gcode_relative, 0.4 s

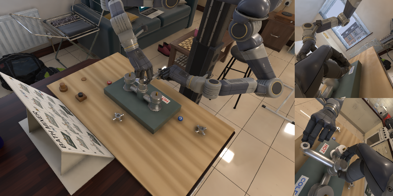R 470 -2 173, 0 1 -100, 1 100 1, 30, tips 15 25 124, 24 71 126, 6 70 125, -10 40 61, -21 40 54. L 345 27 125, 13 -70 -70, -12 69 -71, 0, tips 15 -42 124, 24 -52 125, 6 -50 125, -10 -41 61, -22 -40 55. Base. Camera 938 414 713, -53 -43 -73, -68 73 7

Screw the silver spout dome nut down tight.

T1 G91 G1 X0.2 Y-0.8 Z0.0 A0.3 B0.0 C-31.5 S14.9
T1 M100 (ring) 0.1 0.4 -2.4
T1 M100 (little) -0.6 -0.2 -1.4
T2 G91 G1 X0.0 Y0.0 Z0.0 A0.0 B0.0 C0.0 S0.5
